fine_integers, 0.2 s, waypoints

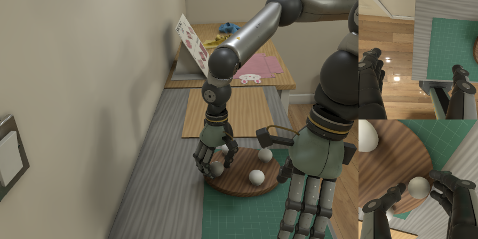R 611 -3 49, 1 1 -100, 84 54 1, 52, tips 0 -33 145, 23 28 146, 0 37 147, -23 30 146. L 485 346 221, 26 -1 -97, 0 -100 1, 126, tips 0 76 145, 23 -74 147, 0 -74 147, -23 -74 147. Base. Camera 599 802 617, 12 -88 -45, -99 -10 -7
61059,-312,4909,15041,27548,127,5174,0,-3261,14451,2303,2824,14574,0,3684,14689,-2303,3017,14628,48491,34602,22126,31033,-38,4111,12610,0,7573,14487,2303,-7402,14656,0,-7403,14656,-2303,-7403,14656,0,0,0

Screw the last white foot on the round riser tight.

61243,-433,4916,7803,30430,118,5214,0,-3474,14454,2303,3224,14624,0,3541,14610,-2303,3225,14655,48490,34501,22133,31089,-30,3868,12610,0,7573,14487,2303,-7403,14656,0,-7403,14656,-2303,-7403,14656,2,-3,-1
